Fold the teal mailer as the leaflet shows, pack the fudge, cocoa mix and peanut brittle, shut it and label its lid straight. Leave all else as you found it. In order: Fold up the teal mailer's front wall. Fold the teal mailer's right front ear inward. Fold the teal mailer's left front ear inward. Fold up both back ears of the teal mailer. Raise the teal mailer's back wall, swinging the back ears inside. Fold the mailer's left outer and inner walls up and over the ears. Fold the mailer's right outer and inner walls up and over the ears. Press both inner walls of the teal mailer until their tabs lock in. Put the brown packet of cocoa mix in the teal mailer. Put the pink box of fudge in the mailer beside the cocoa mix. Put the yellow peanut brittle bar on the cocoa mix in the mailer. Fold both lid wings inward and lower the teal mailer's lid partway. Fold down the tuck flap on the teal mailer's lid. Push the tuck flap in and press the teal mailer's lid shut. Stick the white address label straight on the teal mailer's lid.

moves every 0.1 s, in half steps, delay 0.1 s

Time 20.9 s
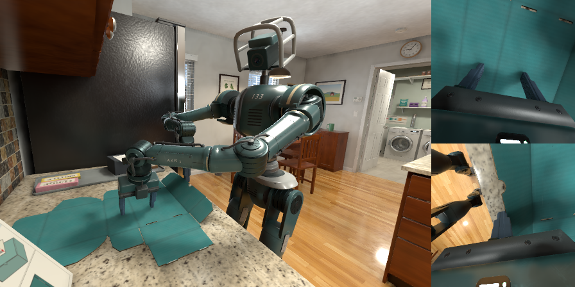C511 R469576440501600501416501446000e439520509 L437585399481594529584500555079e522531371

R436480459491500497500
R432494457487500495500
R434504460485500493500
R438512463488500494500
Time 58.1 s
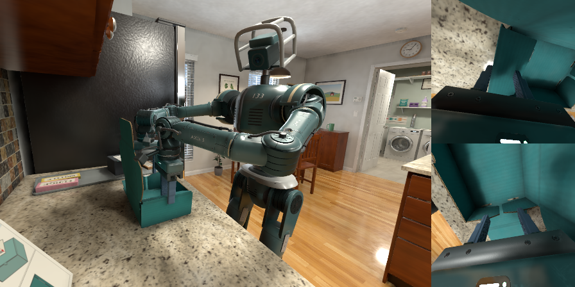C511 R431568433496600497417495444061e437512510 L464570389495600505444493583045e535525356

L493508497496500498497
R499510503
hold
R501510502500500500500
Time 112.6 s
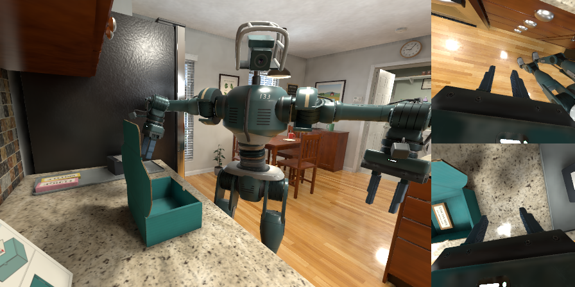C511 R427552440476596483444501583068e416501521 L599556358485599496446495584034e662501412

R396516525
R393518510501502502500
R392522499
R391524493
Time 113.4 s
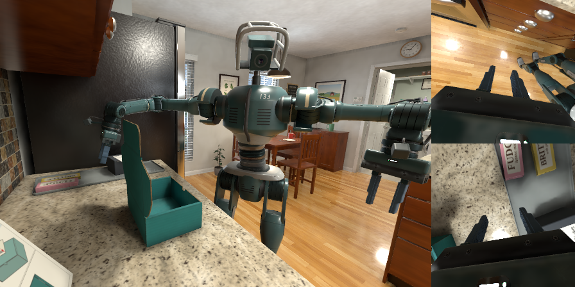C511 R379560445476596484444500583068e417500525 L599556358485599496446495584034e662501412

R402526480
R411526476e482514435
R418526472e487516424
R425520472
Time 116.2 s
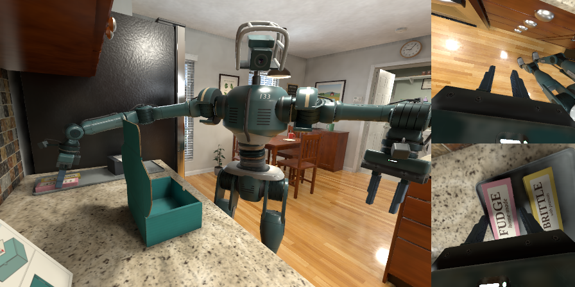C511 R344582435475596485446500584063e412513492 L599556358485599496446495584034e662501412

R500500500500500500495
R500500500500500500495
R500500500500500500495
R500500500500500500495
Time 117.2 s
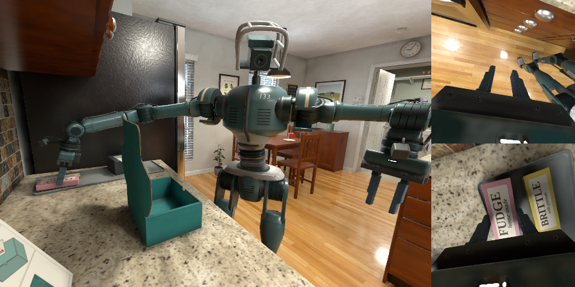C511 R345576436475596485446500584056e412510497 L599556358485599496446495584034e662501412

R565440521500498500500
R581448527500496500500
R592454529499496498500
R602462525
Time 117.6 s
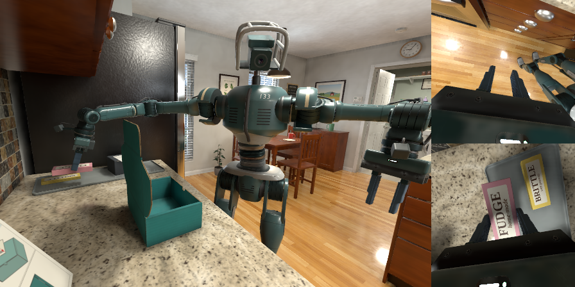C511 R362564441475595484445499583056e414504515 L599556358485599496446495584034e662501412

R606470520501498497500
R606478517
R611482516
R612482515
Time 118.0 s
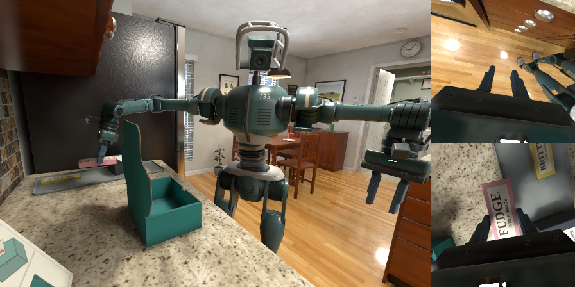C511 R383559444475596484444500583056e417500524 L599556358485599496446495584034e662501412

R608482513
R608484508e508498522
R609486503e501504509
R605490486
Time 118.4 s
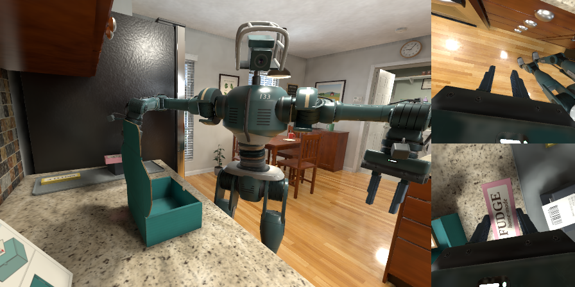C511 R410554447476596484444500583056e420498531 L599556358485599496446495584034e662501412

R602494469
R599496456
R595496447
R584500435
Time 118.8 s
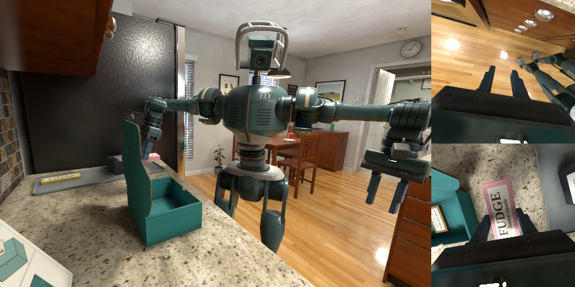C511 R431553438476596484444499583056e414502515 L599556358485599496446495584034e662501412

R572504421e479524374
R562506414497500499500
R554506409
R548508411
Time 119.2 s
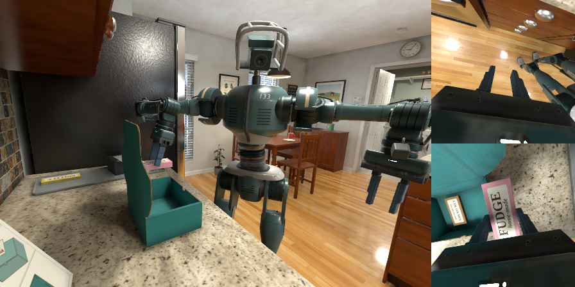C511 R444554422476596484444500583056e412506494 L599556358485599496446495584034e662501412

R542510416
R537510419
R531510425
R520504455
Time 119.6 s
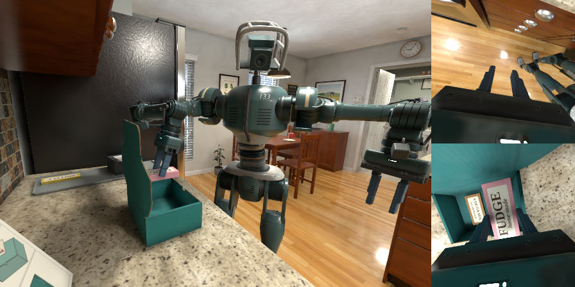C511 R454557401476596484444500583056e418512466 L599556358485599496446495584034e662501412

R507500485
hold
hold
R493526497500498500500e497504507
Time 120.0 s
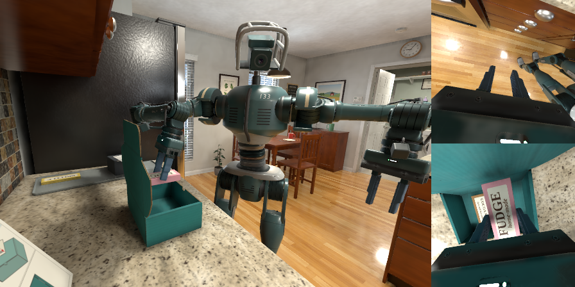C511 R455557399476596483444500583056e419512465 L599556358485599496446495584034e662501412

R488552494500496500500e498512508
R488560494
R495558496
R499556498
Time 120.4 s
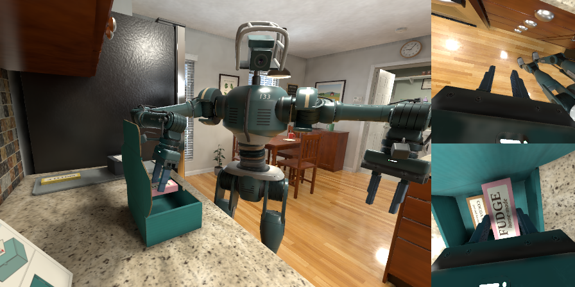C511 R453570398476596483443500582056e419516466 L599556358485599496446495584034e662501412

R500548500
R500540500
R501534502
R501528502
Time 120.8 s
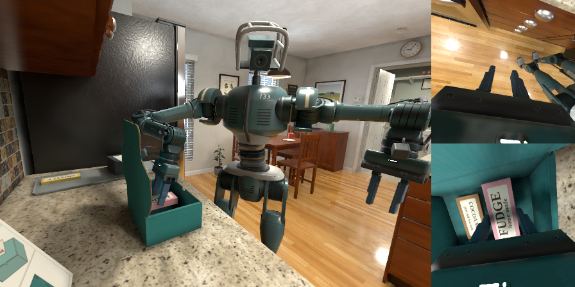C511 R453580398476596483443500582056e420520467 L599556358485599496446495584034e662501412

R500524500
R500514500
hold
hold
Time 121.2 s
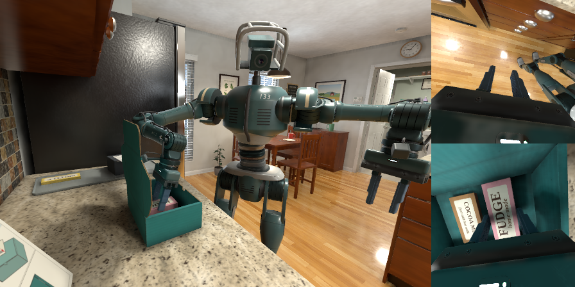C511 R453582398475595483443500582056e420522467 L599556358485599496446495584034e662501412

R500502500502500499510
R500494500502500499509
R501460502
R502426506e489464502
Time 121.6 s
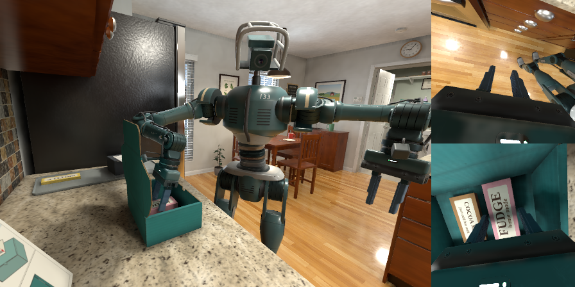C511 R453581398476596484443499582065e420522466 L599556358485599496446495584034e662501412

R502406511e488456503
R498404518500502500500e488458508
R485422542
R470444566500502500500
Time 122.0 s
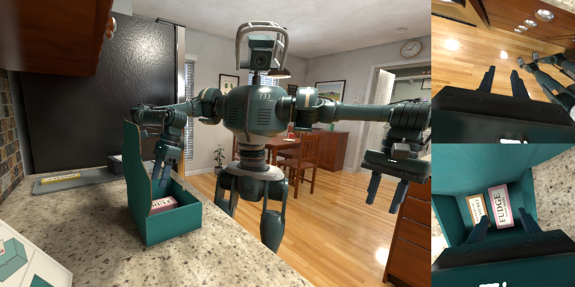C511 R452559403476596483443500582065e416511470 L599556358485599496446495584034e662501412

R459464589
R453476601499500503500
R449482603
R446486598
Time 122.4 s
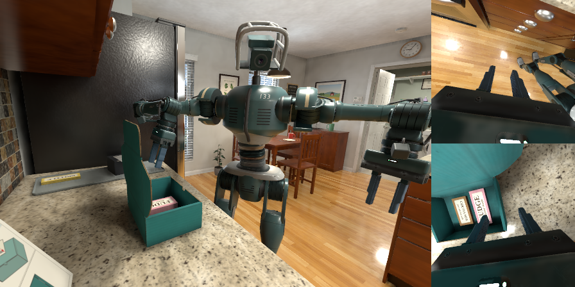C511 R443553422475595482443500582065e412508488 L599556358485599496446495584034e662501412

R431492584501500502500
R415498571
R404500558
R399504550499500503500
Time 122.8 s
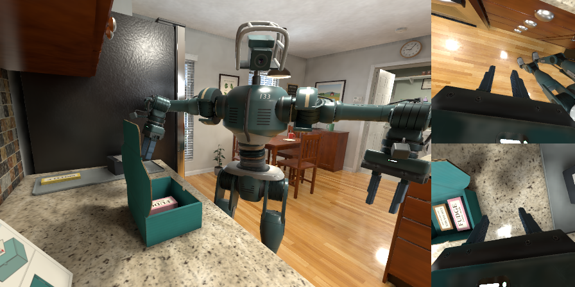C511 R427552439474595482443500582065e414502517 L599556358485599496446495584034e662501412

R392506545
R393508542e526492555
R391512531498498501500e520494532
R388516521498496501500e509496516
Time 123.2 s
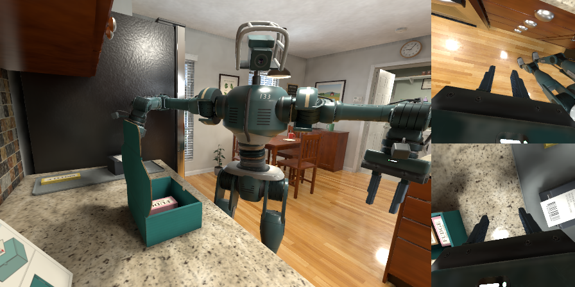C511 R400554450474594481443501582065e422497535 L599556358485599496446495584034e662501412

R388520517499496503500e499502498
R386520515499496503500
R386520515499494503500
R387520512498494504500
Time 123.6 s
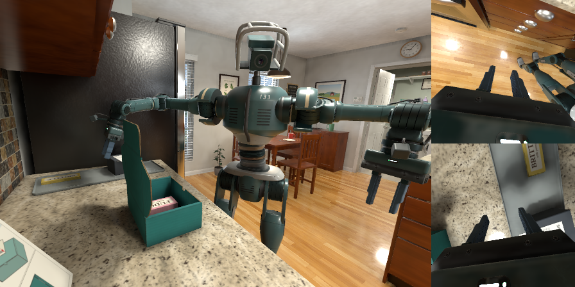C511 R375558454473594479440500580065e421498533 L599556358485599496446495584034e662501412

R389524511499496503500
R393526510499496503500
R404530505
R412534502
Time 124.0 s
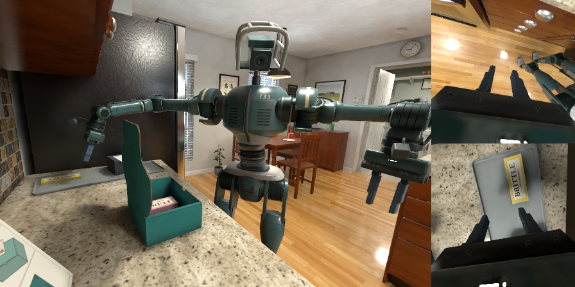C511 R351564457473594478437500578065e417501524 L599556358485599496446495584034e662501412

R417538499
R426538498
R455524495
R487508495
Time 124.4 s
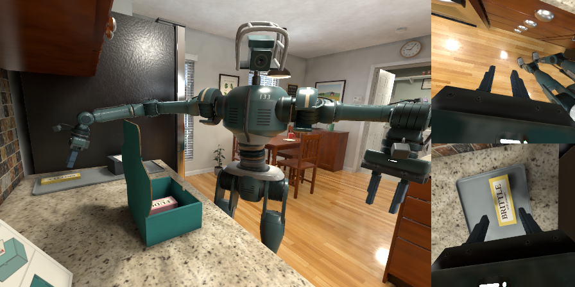C511 R336571457472593478437500578065e413506511 L599556358485599496446495584034e662501412

hold
hold
hold
hold
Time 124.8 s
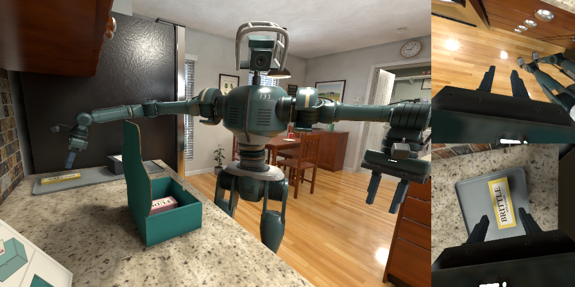C511 R336571457472593478437500578065e413506511 L599556358485599496446495584034e662501412

R501502497
hold
hold
hold
R493522493
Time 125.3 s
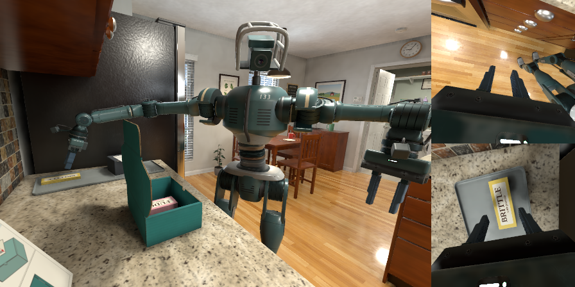C511 R336571456472593478437500578065e413506510 L599556358485599496446495584034e662501412

R485544489
R485548489e497514461
R490538492
R494530495
